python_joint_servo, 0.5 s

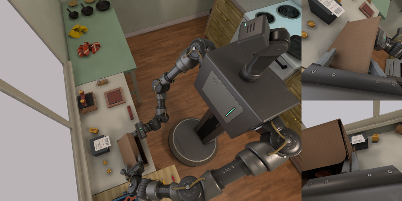R joints 31 16 -94 68 66 -36 -132, 608 -151 111, 98 -5 -20, -5 -100 -1, 2. L joints 74 7 -122 41 -15 46 -97, 638 22 158, -7 -73 -68, -93 -20 31, 93. Torso joints 919. Base. Camera 533 172 1220, -15 -42 -90, -90 42 -4
right.servo_j([0.548, 0.276, -1.646, 1.185, 1.156, -0.629, -2.309])
right.gripper.move(0.002)
left.servo_j([1.288, 0.128, -2.129, 0.724, -0.265, 0.800, -1.691])
left.gripper.move(0.093)
torso.move(0.919)
base.move(0.000, 0.000, 0.000)

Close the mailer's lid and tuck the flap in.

right.servo_j([0.550, 0.279, -1.642, 1.192, 1.146, -0.634, -2.304])
right.gripper.move(0.013)
left.servo_j([1.285, 0.121, -2.135, 0.710, -0.268, 0.793, -1.690])
left.gripper.move(0.092)
